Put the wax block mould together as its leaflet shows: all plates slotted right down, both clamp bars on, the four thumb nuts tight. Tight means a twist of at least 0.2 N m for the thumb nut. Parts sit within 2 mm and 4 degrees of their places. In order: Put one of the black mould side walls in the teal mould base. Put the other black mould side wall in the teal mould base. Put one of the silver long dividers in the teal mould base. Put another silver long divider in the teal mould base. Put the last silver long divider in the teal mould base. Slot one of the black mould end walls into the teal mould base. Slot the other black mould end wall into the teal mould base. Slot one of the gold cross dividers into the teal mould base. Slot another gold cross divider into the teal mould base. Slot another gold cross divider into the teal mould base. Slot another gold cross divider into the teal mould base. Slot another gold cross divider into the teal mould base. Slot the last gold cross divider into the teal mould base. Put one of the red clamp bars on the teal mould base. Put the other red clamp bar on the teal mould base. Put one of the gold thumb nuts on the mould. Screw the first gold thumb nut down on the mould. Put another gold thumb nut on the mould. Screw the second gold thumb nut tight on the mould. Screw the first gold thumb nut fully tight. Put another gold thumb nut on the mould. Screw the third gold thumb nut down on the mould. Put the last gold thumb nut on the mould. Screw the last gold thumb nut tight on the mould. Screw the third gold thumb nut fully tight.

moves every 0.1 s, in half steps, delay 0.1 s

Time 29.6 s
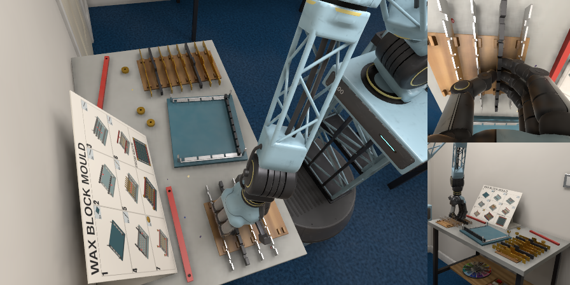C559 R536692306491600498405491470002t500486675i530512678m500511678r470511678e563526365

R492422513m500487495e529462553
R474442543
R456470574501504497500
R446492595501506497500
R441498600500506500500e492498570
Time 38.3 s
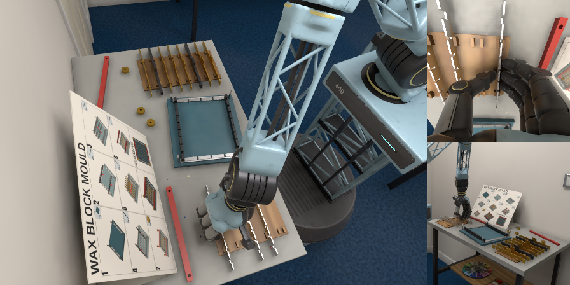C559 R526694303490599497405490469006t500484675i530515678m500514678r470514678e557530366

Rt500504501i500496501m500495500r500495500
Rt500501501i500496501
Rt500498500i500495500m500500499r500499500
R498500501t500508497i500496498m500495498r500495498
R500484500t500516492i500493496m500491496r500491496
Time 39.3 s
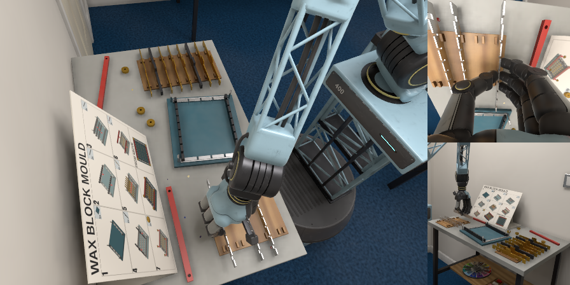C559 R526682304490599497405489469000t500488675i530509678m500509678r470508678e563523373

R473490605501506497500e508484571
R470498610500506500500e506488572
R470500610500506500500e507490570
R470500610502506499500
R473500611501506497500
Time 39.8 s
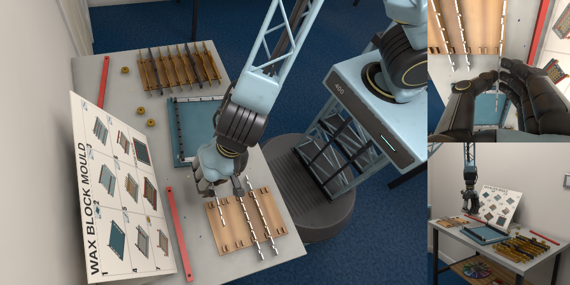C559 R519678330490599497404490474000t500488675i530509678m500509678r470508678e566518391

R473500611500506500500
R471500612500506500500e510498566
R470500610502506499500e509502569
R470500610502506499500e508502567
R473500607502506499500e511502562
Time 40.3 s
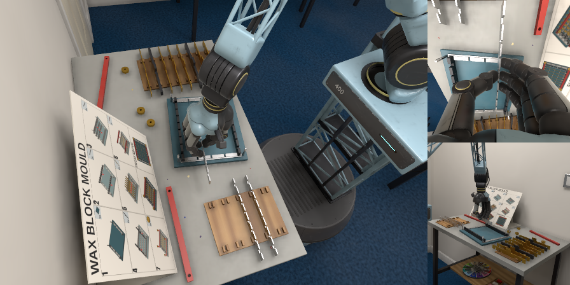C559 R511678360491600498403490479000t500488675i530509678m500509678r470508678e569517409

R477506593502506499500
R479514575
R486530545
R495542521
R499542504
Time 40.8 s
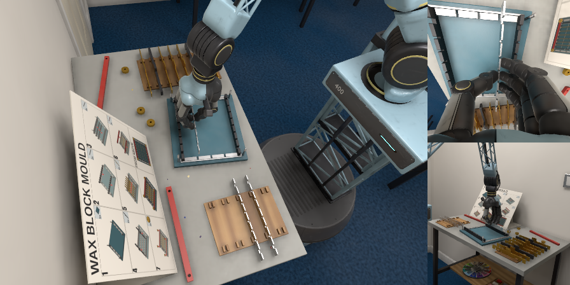C559 R506681382491600499402491483000t500488675i530509678m500509678r470508678e569520421

R500530500
R502518499
R500510500
R500506500
R500504500
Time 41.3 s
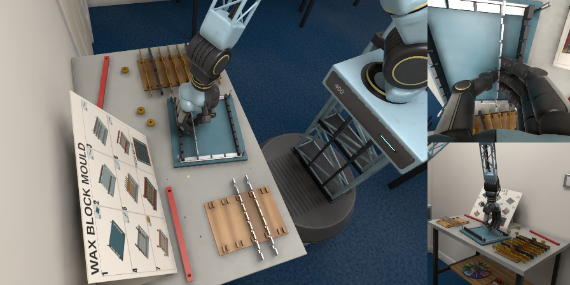C559 R505689382491600499402491482000t500488675i530509678m500509678r470508678e564523419

hold
hold
hold
R502504499
R501508497
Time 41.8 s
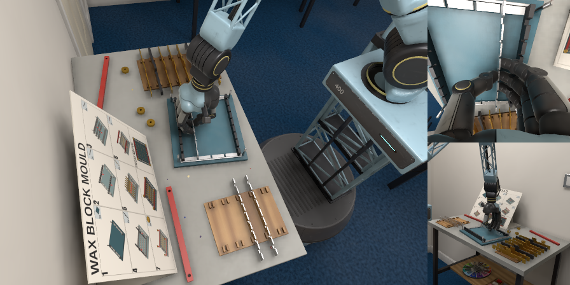C559 R505690382491600499402491483000t500488675i530509678m500509678r470508678e564524418

R501508496
R499508496
R500508500
R500508500498502501500i500489495r500487494
hold
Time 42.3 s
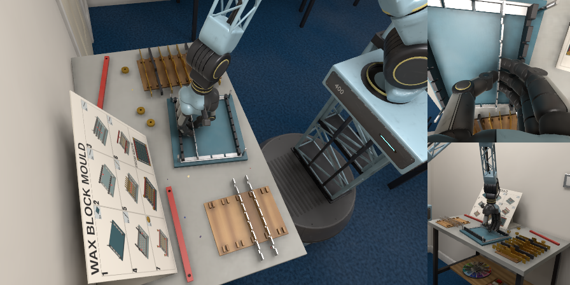C559 R505692382491600499402491483000t500488675i530509678m500509678r470508678e562525417

R502502499500500500500
R500502500
hold
Rt500516493i500492497m500491497r500490496
Rt500505498i500497499m500497499r500497499
Rt500499500i500501500m500501500r500501500
hold
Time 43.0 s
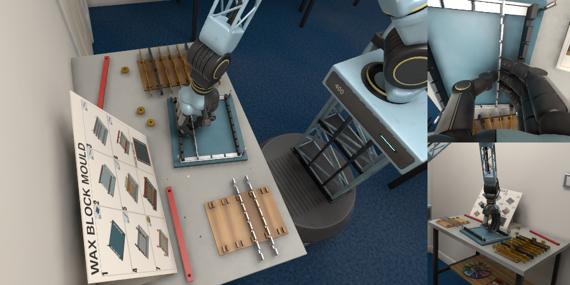C559 R505692382491600499402491483000t500488675i530509678m500509678r470509678e562525417

Rt500499500i500501500m500501500r500501500
hold
Rt500497500i500503500m500503500r500503500
Rt500493500i500506499m500507499r500507499
Rt500492500
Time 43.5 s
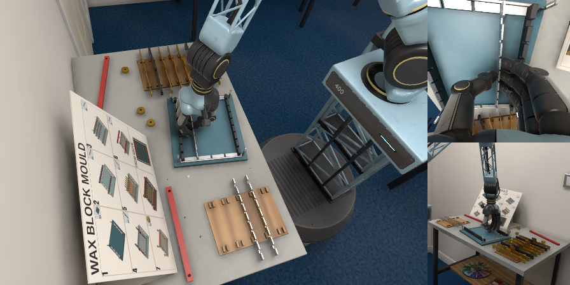C559 R505692382491600499402491483002t500487675i530512678m500511678r470511679e562525417

Rt500491501i500503500m500503500r500504500
Rt500492502
hold
hold
R503482501t500494502r500499500e512492511
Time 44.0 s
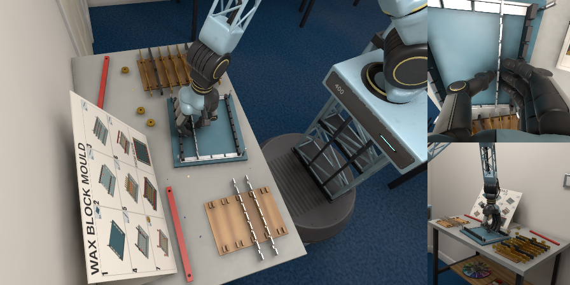C559 R505692382491600499402491483013t500480675i530517678m500517678r470517678e562525417

R504460499t500501501e527480516
R510440486t500503499i500499500m500498499r500498499e541466509
R521436469500498500500t500508497i500497499m500496499r500496499
R541456441500496500500t500503500i500499500m500500501r500499500
R561482420500494500500t500502500m500500501r500499500
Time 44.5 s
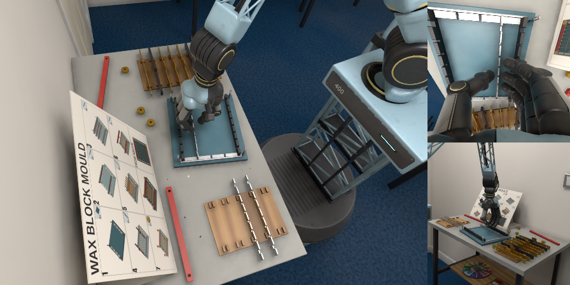C559 R508681379491600499402490482011t500481675i530516678m500515677r470515678e570518418

R567498405500494500500t500504499i500498500m500498499r500498499e511480439
R569500404499494498500t500500501i500501501m500501500r500502501
R570500408499496498500t500499501r500502501
R569500406500494500500
R567500407498494501500m500501500r500501500
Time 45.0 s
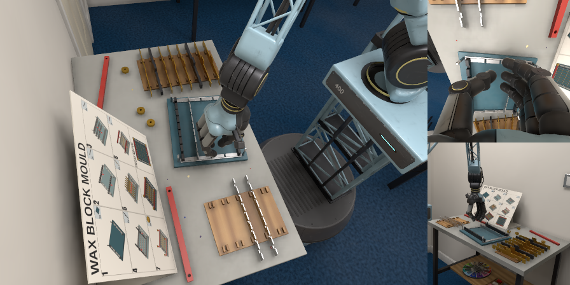C559 R525679355491600498403491478009t500483675i530515678m500515678r470515678e574512402

R568500409497494499500e511494441
R568500409499494498500e510498442
R569500406499494498500e511498439
R567500407500494500500e512498437
R563502413
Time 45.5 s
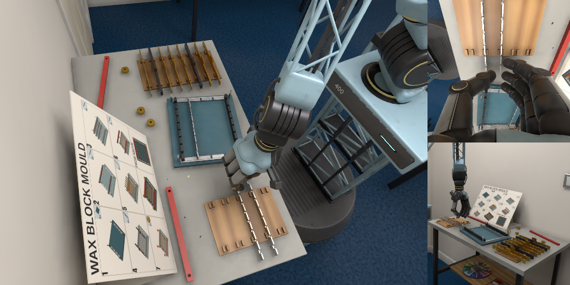C559 R543679330491600498404490472011t500482676i530516678m500516678r470516678e578510383

R554510429497496499500
R541520446497496499500
R520526472
R507526489
R502520499
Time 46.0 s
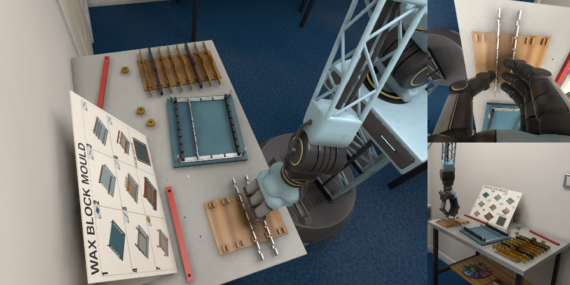C559 R555683313491600497405490469011t500482676i530516678m500516678r470516678e579512368

R501512502
R500506500
R500504500
hold
hold
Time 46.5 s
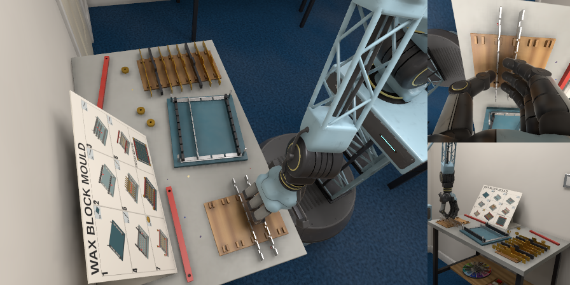C559 R556686313491600496405490469011t500482676i530516678m500516678r470516678e578514365

hold
R499514498
R501528496e486518477
R501532496
R500528500
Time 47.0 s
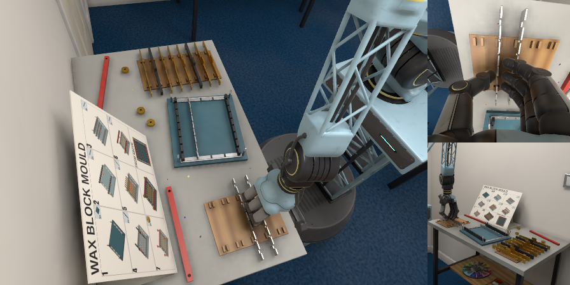C559 R556690312491600497405490469011t500482676i530516678m500516678r470516678e576516363

R503520501
R500514500
R500506500
R500502500
hold
R500502500
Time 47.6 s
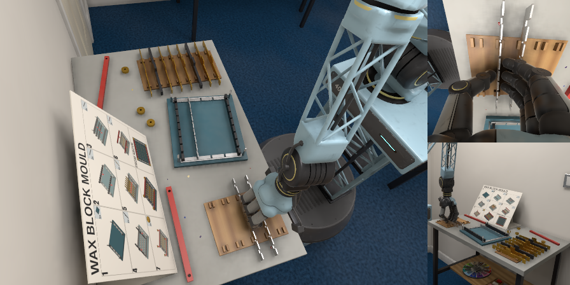C559 R556694312491600497405490469010t500483676i530516678m500516678r470516678e575519358

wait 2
Rt500503500i500496500m500497500r500496500
Rt500504500i500494500m500495500r500495500
Rm500495500r500495500
Rt500504501i500494500m500495500r500494500
Rt500504501m500495500r500495500
Rt500502499i500497499m500498499r500498499
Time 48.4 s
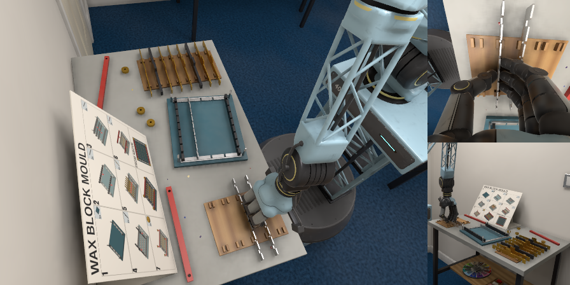C559 R556694312491600497405490469002t500486676i530510679m500511678r470511678e575519358

Rt500511494i500493496m500495497r500495497
R498500501t500519490i500489494m500491495r500491495
R500482500t500521489i500488494m500490495r500489495
R500460500m500490496r500489495
R499436504
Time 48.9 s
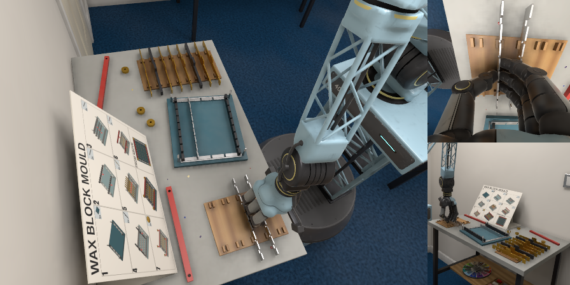C559 R556693312491600496405490469000t500488675i530509678m500509677r470509678e575518359

R494426513
R476442542500502500500e516472577
R457470572500504500500
R445490593499506498500
R447498599501506497500
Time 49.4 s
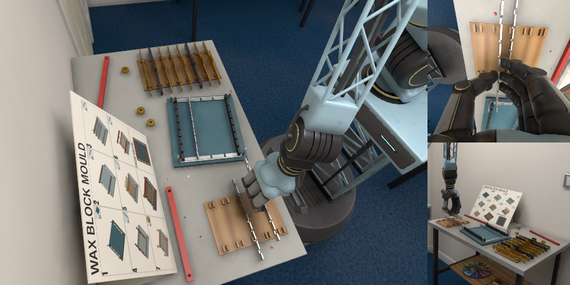C559 R551678320490599497405489471000t500488675i530508678m500509677r470509678e581509376

R445500599502506499500
R443500598500506500500e492502568
R443500600500506500500e491504573
R446500601501506502500e494504568
R445500597503506501500e495506565
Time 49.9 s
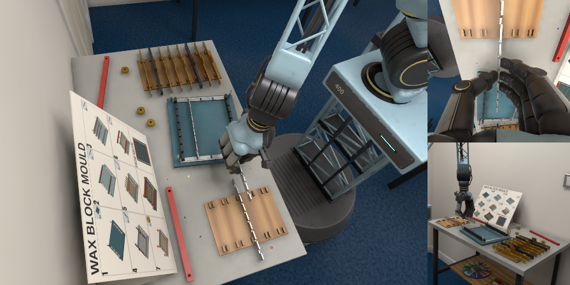C559 R536678347491600497403491476000t500488675i530508678m500509677r470509678e579509395

R445500597502506499500e495508565
R445500599500506500500e497510565
R447500597501506502500e498512562
R453506584503506501500
R460514569502506499500
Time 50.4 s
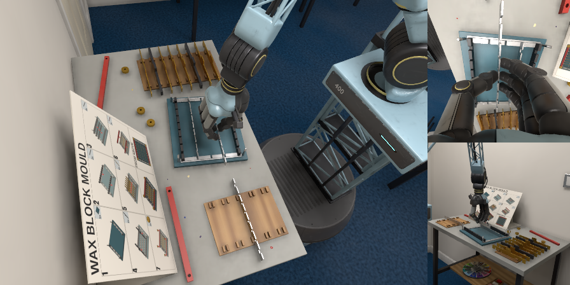C559 R522678374491600498402490481000t500488675i530508678m500509677r470509678e577512414

R476528542
R490542520
R497540503
R500530500
R500518500
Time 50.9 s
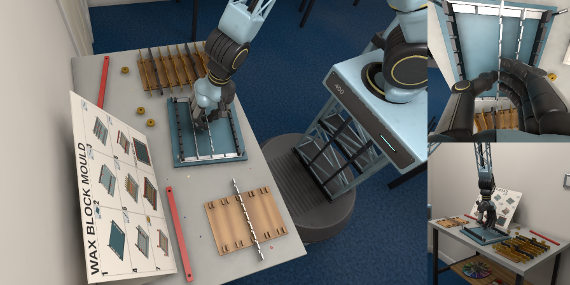C559 R516686384491600499402491484000t500488675i530508678m500509677r470509678e571518419

R500512500
hold
R502502499
R502502499
hold
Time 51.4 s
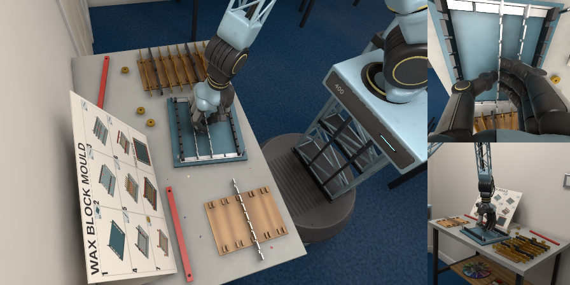C559 R516689384491600499402491484000t500488675i530508678m500509677r470509678e568519417

R500500500
hold
hold
R499504498
R499508498500502500500
